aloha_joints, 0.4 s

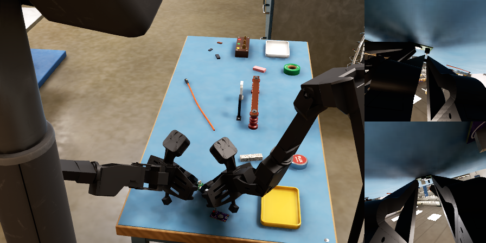R joints 39 23 137 -5 -36 2, 400 -185 815, 61 55 -56, -67 74 0, 24. L joints 64 56 61 -62 13 69, 413 -155 828, 54 -65 -54, 77 64 -1, 4. Camera -474 -111 1595, 83 -2 -56, -3 -100 -2
[1.111, 0.986, 1.062, -1.084, 0.222, 1.209, 0.06, 0.675, 0.407, 2.387, -0.087, -0.623, 0.038, 0.37]

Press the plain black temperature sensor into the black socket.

[1.109, 0.987, 1.062, -1.053, 0.219, 1.179, 0.04, 0.675, 0.408, 2.387, -0.087, -0.623, 0.038, 0.31]
